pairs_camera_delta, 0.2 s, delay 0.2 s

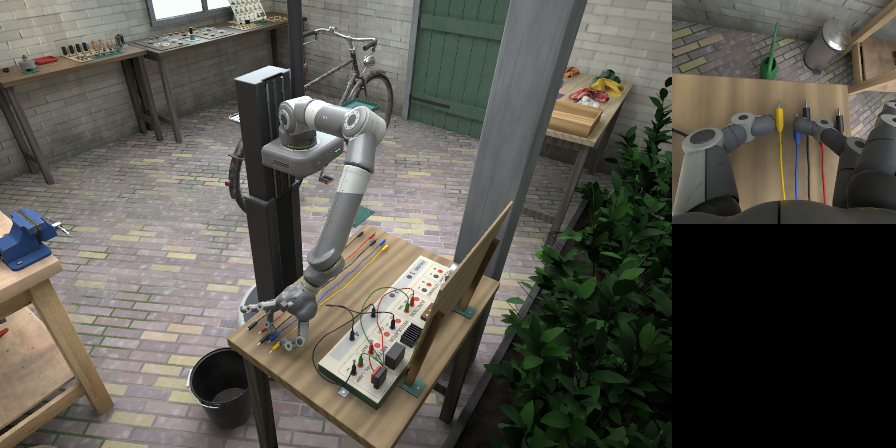R -169 329 1247, -51 83 23, -73 -56 39, 22, tips 0 -24 158, 30 125 157, 0 21 160, -30 125 157. Base. Camera 1039, 1 -81 -59

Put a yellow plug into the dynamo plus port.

position x=+0 y=+24 z=+17 rotation rx=+0.0 ry=-0.1 rz=+0.2 grip=+1 thumb thumb_x=+0 thumb_y=-1 thumb_z=+0 index index_x=+0 index_y=+0 index_z=+0 middle middle_x=+0 middle_y=+0 middle_z=+0 ring ring_x=+0 ring_y=-1 ring_z=+0 | base forward=+0 left=+0 turn_left=+0.0
